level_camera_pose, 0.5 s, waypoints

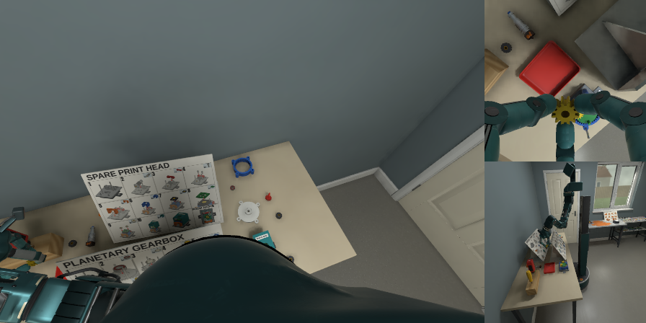R -535 592 104, 7 100 4, 53 0 -85, 21, tips 0 -19 152, 16 9 151, -16 9 152. Base. Camera 856, 0 82 57, 100 0 0
R366648276507600504553500415021t500500500i500500500m500500500 B500500500

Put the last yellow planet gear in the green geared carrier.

R364665250504600503570499429006t500510496i488491493m512491494
